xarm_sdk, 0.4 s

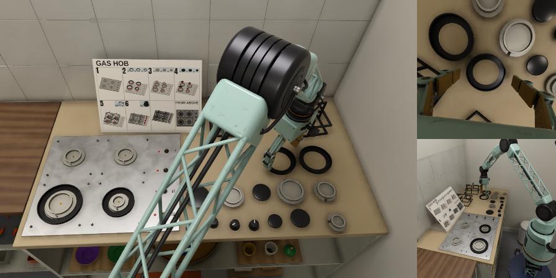R 703 -534 38, 0 2 -100, -64 77 2, 152. Camera 30 -202 1005, 61 -4 -79, -3 -100 3
arm.set_servo_cartesian([703.2, -533.8, 37.6, 179.1, 0.4, -139.9])
arm.set_gripper_position(736)

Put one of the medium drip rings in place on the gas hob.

arm.set_servo_cartesian([703.6, -534.3, 32.3, 180.0, 0.1, -139.9])
